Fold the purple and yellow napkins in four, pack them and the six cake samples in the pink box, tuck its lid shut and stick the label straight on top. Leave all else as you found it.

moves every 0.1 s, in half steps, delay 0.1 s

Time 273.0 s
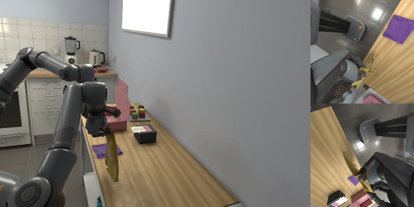C519 R462604451536554576440576474000t515542624i524552625m506553626r487548621e447598346 L453601475580559489560424527000t517458623i524445624m506448625r487452621e352550521

R470492491500504500500 L475494495
R479496494498502501500 L482496498497502499500
hold
L500502500500502500500
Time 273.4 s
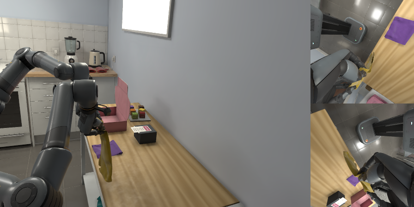C519 R457603449539554574440576476000t515542624i524552625m506553626r487548621e446597345 L448600474580558486560424525000t517458623i524445624m506448625r487452621e348551523

R501500502500500500500
hold
R499498498
hold
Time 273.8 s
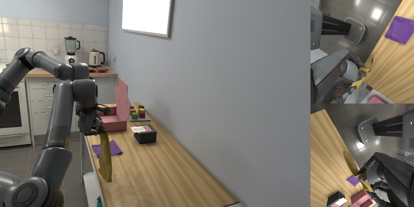C519 R457603449539555574440576476000t515542624i524552625m506553626r487548621e446597345 L448601474580558485560424525000t517458623i524445624m506448625r487452621e348551523

L500498500
hold
hold
hold
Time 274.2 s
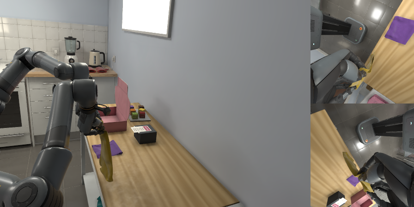C519 R457603449539554574440576476000t515542624i524552625m506553626r487548621e446597345 L448600474580558485560424525000t517458623i524445624m506448625r487452621e348551523

hold
hold
hold
hold
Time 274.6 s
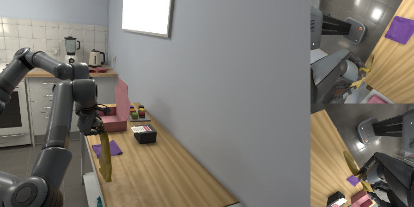C519 R457603449539554574440576476000t515542624i524552625m506553626r487548621e446597345 L448600474580558485560424525000t517458623i524445624m506448625r487452621e348551523

hold
hold
hold
hold
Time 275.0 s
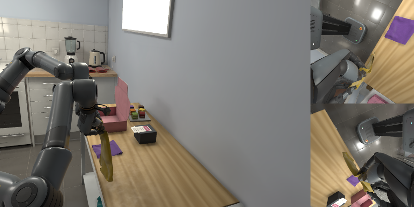C519 R457603449539554574440576476000t515542624i524552625m506553626r487548621e446597345 L448600474580558485560424525000t517458623i524445624m506448625r487452621e348551523

hold
hold
R501516502 L500514500e499498498
R504532502501500497500 L503530501501500497500
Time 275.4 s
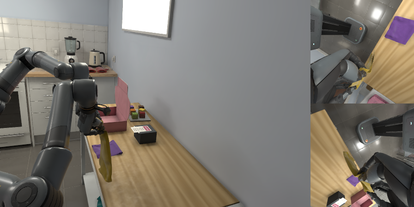C519 R457603449539554574440576476000t515542624i524552625m506553626r487548621e446597345 L448600474580558485560424525000t517458623i524445624m506448625r487452621e348551523

R506538501 L504538502
R506536501501500497500 L505536504501500497500
R513532506501500497500e497506492 L514532507
R523526509e500508500 L523528509501500497500
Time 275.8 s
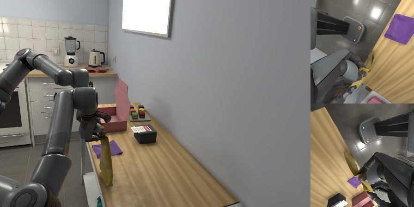C519 R458610449540554575441577476000t515542624i524552625m506553626r487548621e445600343 L449608474581557485559423524000t517458623i524445624m506448625r487452621e349552524

R528526510501502497500e501512504 L528526510502500496500e520500494
R529526512502500496500e501512504 L529526512
R529526512 L529524512501500497500
R527526511 L527526511
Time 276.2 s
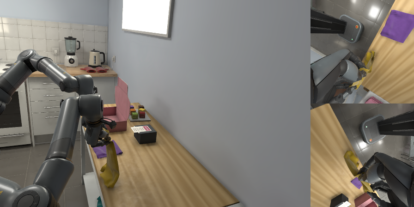C519 R463616452541552575443579477000t515542624i524552625m506553627r487548621e445602343 L455613477582556486557422524000t517458623i524445624m506448625r487452621e353552523

R527524511 L527524511
R528520510 L528522513
R529520512501502497500 L529522512
R528522513 L528520510
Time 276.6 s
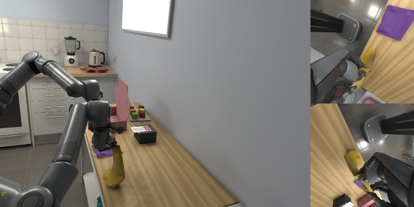C519 R470621454541552575443579477000t515542624i524552625m506553627r487548621e446605345 L461619479582555486557421524000t517458623i524445624m506448625r487452621e358555523

R528520510500500500500 L528520510
R528520510 L529520512
R528520510 L527520511e523506492
R529520512 L527520511
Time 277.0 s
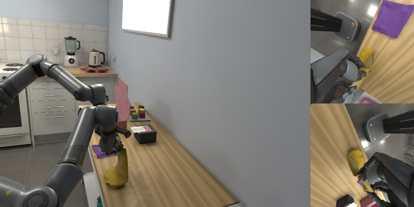C519 R476626456541551575443579477000t515542624i524552625m506553627r487548621e447607348 L468624482582555486557421523000t517458623i524445624m506448625r487452621e364558522

R527520511499500503500 L527520511
R525522512498500504500 L527522511498500504500
R527522511498502504500 L527520511497498507500
R526520509499500506500 L526520509499500506500
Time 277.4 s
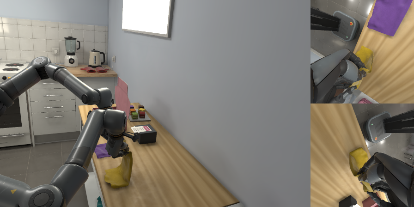C519 R482631459540553575442578477000t515542624i524552625m506553627r487548621e447608352 L474628484582556486558422524000t517458623i524445624m506448625r487452621e369560521

R515512504498500504500 L515512504499500503500
hold
hold
hold
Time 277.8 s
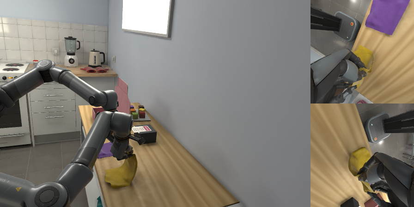C519 R486634460539555574440576476000t515542624i524552625m506553627r487548621e448609355 L477631486580559486560424525000t517458623i524445624m506448625r487452621e373563520

L500500500
hold
L503502501
hold
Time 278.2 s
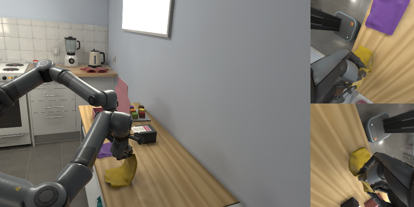C519 R486634460539555574440576476000t515542624i524552625m506553627r487548621e448609355 L477631486580558486560424525000t517458623i524445624m506448625r487452621e373563520

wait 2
L500500500
hold
R496498498 L496500498 B502500500
R493498497 L492500496 B504500500
